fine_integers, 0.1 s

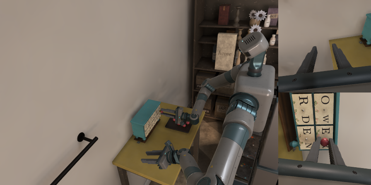R 641 -91 149, 100 1 0, 0 -17 99, 25. L 512 429 230, 90 0 -43, 0 -100 0, 48. Base. Camera 54 1116 1199, 46 -71 -53, -87 -48 -11
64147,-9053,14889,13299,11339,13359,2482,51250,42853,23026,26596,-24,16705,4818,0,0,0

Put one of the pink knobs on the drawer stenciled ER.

64628,-9049,14896,13312,11324,13377,1888,51246,42849,23031,26598,-23,16702,4818,9,2,1
